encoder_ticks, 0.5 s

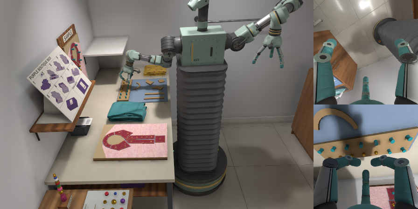R joints -49 -3 102 105 84 -109 -13, -262 -571 110, -3 -30 -95, 77 -62 17, 27, tips 0 -21 133, 19 11 133, -18 11 133. L joints -4 127 25 125 -80 99 -79, 307 331 481, 0 0 -100, 0 -100 0, 142, tips 0 82 147, 71 -41 147, -71 -41 147. Torso joints 481. Base. Camera 1600 -279 1073, -84 -2 -55, 1 100 -5
1485,2017,3204,3245,3003,813,1899,27,0,-21,133,19,11,133,-18,11,133,1999,3497,2327,3468,1142,3175,1154,142,0,82,147,71,-41,147,-71,-41,147,481,0,0,2048

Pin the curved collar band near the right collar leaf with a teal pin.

1469,2035,3341,2872,2993,1011,1358,27,0,-21,133,19,11,133,-18,11,133,1999,3498,2328,3468,1143,3176,1153,142,0,82,147,71,-41,147,-71,-41,147,480,0,0,2048
